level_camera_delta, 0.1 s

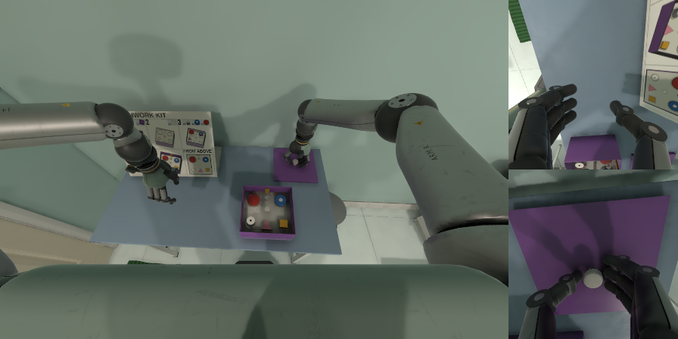R 203 692 510, 1 100 -1, 100 -1 -6, 32, tips 0 -25 145, 23 24 147, 0 24 146, -23 24 147. L -299 565 290, 1 100 0, 21 0 98, 49, tips 0 34 145, 23 -33 146, 0 -33 147, -23 -33 147. Base. Head 0 56. Camera 1502, 0 83 56, 100 0 0

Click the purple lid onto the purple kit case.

R500500500500500500478t500512500i500488500m500488500r500488500 L500500500500500500501t500500500i500500500m500500500r500501500 B500500500
